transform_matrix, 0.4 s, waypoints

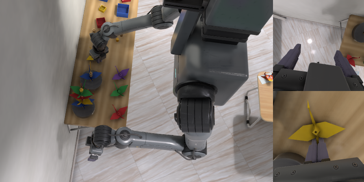R 413 -306 819, 2 -2 -100, -73 -68 0, 6. L 364 250 1029, 21 0 -98, 0 -100 0, 94. Base. Camera 284 612 2484, -5 -41 -91, -99 -8 10
right matrix: 0.684 -0.729 0.023 0.413 -0.729 -0.684 -0.022 -0.306 0.032 -0.001 -0.999 0.819; gripper: 0.006
left matrix: 0.979 0.000 0.206 0.364 0.000 -1.000 -0.002 0.250 0.206 0.002 -0.979 1.029; gripper: 0.094
base: 0.000 0.000 0.000

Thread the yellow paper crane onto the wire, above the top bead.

right matrix: 0.681 -0.732 0.023 0.411 -0.732 -0.681 -0.023 -0.303 0.032 -0.002 -0.999 0.843
left matrix: 0.979 0.000 0.205 0.364 0.000 -1.000 -0.002 0.250 0.205 0.002 -0.979 1.029
